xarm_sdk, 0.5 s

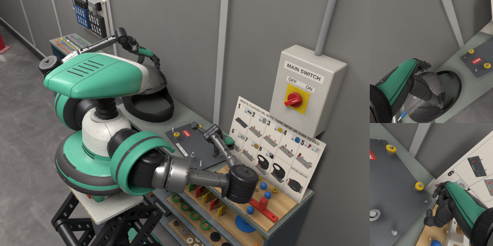R 523 -86 61, 1 1 -100, 98 20 1, 22, tips 16 21 106, 17 73 107, 6 44 74, -10 40 65, -21 40 58. L 464 379 311, -1 1 -100, -99 16 1, 96, tips 15 12 123, 21 -106 124, 4 -106 125, -13 -107 122, -28 -104 102. Base. Camera -300 -809 1095, 50 60 -62, 76 -65 0
right.set_servo_cartesian([523.1, -86.5, 61.1, 179.4, -0.2, 101.7])
right.set_gripper_position(194)
right.move_thumb(16.3, 21.3, 106.3)
right.move_index(16.8, 72.5, 107.4)
right.move_middle(6.5, 43.8, 74.3)
right.move_ring(-9.8, 39.9, 65.2)
right.move_little(-21.4, 40.2, 58.2)
left.set_servo_cartesian([464.1, 378.7, 311.2, 179.5, 0.2, -99.3])
left.set_gripper_position(850)
left.move_thumb(15.1, 12.0, 123.1)
left.move_index(21.1, -105.7, 124.2)
left.move_middle(4.0, -106.2, 125.3)
left.move_ring(-12.5, -106.9, 121.6)
left.move_little(-28.1, -104.4, 102.2)
base.move(0.0, 0.0, 0.0)

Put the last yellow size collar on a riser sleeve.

right.set_servo_cartesian([528.4, -171.4, 37.4, 179.9, 0.4, 90.6])
right.set_gripper_position(195)
right.move_thumb(16.2, 21.3, 106.3)
right.move_index(16.7, 71.8, 107.3)
right.move_middle(6.5, 43.9, 73.7)
right.move_ring(-9.9, 39.9, 65.4)
right.move_little(-21.4, 39.2, 59.2)
left.set_servo_cartesian([464.2, 378.8, 310.9, 179.5, 0.3, -99.3])
base.move(-0.1, 0.0, 0.0)
